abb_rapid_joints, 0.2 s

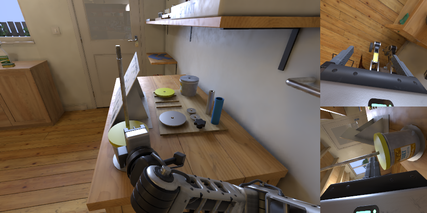R joints 33 25 -57 134 -28 -91 -32, 464 -96 144, 98 -4 -19, -19 1 -98, 0. L joints 110 57 -79 122 -65 107 -109, 326 209 220, 0 0 -100, 0 -100 0, 110. Torso joints 338. Base. Camera 123 -36 418, 80 -35 -48, -40 -92 0
T_ROB_R: MoveAbsJ [32.8,25.1,-57.2,134.2,-27.7,-91.1,-32.3], vmax, fine, tool0;
T_ROB_R: g_MoveTo 0.0;
T_ROB_L: MoveAbsJ [109.8,56.7,-78.6,122.4,-65.0,106.9,-109.4], vmax, fine, tool0;
T_ROB_L: g_MoveTo 110.0;
Set_torso [338.2];
Set_base [0.0,0.0,0.0];

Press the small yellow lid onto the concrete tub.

T_ROB_R: MoveAbsJ [35.6,23.4,-53.0,130.3,-18.9,-91.8,-34.9], vmax, fine, tool0;
Set_base [0.2,0.0,0.0];
